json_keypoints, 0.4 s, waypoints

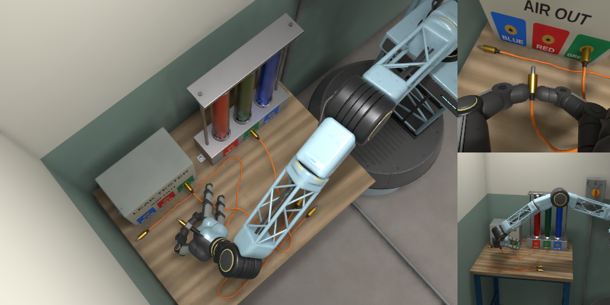R 959 -93 64, 13 -67 -73, -98 -21 2, 7, tips 0 -18 159, 30 126 156, 0 13 160, -30 125 157. Base. Camera 993 134 1448, -19 -22 -96, -76 65 0
{"arm": {"points": [943.4, -12.8, 151.6, 972.3, -90.6, 63.9, 946.2, -96.3, 64.4], "thumb": [0.0, -17.5, 159.0], "index": [30.3, 126.3, 155.5], "middle": [0.0, 12.5, 159.7], "ring": [-30.3, 124.7, 157.0]}, "base": [0.0, 0.0, 0.000]}

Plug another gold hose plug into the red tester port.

{"arm": {"points": [954.4, -57.8, 143.8, 965.1, -134.3, 51.4, 945.1, -134.4, 51.3], "thumb": [0.0, 6.2, 141.9], "index": [30.3, 126.5, 155.5], "middle": [0.0, -20.9, 133.5], "ring": [-30.3, 126.6, 155.8]}}
